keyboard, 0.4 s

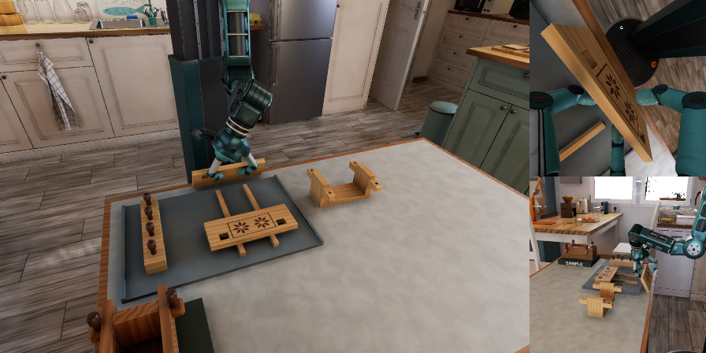R -93 479 717, -14 93 34, 64 -18 75, 52, tips 0 -34 140, 30 17 139, -30 17 140. Base. Camera 534, 1 57 82, 100 -2 0

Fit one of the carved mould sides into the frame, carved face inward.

> d3 w2 x1 middle 0 0 -1
